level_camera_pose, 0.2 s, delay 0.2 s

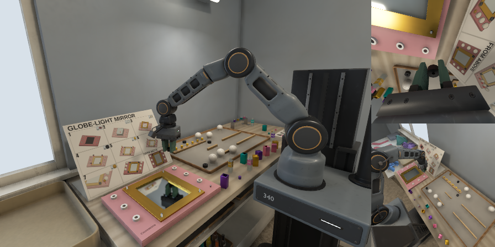R -83 329 821, 0 100 0, -92 0 40, 24. Base. Camera 450, -1 25 97, 100 3 0
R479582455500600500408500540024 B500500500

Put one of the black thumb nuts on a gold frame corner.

R472591444499600500405499533018
